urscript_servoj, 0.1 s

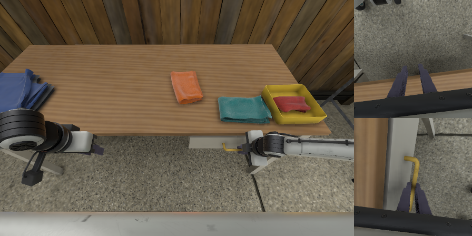R joints 63 55 -114 99 34 -41 -12, 439 -303 674, 35 0 -94, -94 -1 -35, 12. L joints 73 75 -97 137 56 -71 68, 351 283 861, 25 0 -97, -1 100 0, 31. Torso joints 392. Base. Head 0 55. Camera 143 0 1350, 58 0 -82, 0 -100 0
servoj([1.0997, 0.9546, -1.9962, 1.7265, 0.5884, -0.7171, -0.2174]) # right
rq_move(231) # right
servoj([1.2765, 1.3147, -1.7000, 2.3873, 0.9738, -1.2459, 1.1926]) # left
rq_move(194) # left
set_torso([0.392])
set_base([0.000, 0.000, 0.0000])
set_head([0.0008, 0.9521])

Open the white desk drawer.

servoj([1.0697, 0.9969, -1.9930, 1.7929, 0.5261, -0.7388, -0.1796]) # right
rq_move(241) # right
servoj([1.2756, 1.3164, -1.7008, 2.3895, 0.9710, -1.2452, 1.1940]) # left
set_base([0.000, 0.000, -0.0003])
